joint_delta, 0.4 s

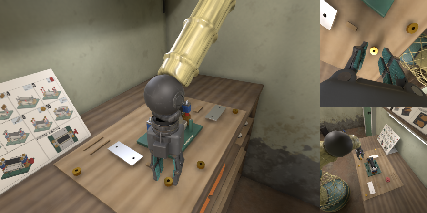R joints 122 19 42 111 -68 -49 -24, 666 -29 59, 0 1 -100, -100 -8 0, 40. Torso joints 608. Base. Camera 519 302 464, 38 -79 -48, -91 -40 -5

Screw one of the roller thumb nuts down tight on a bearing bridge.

R486489487497488520514500 B500500500
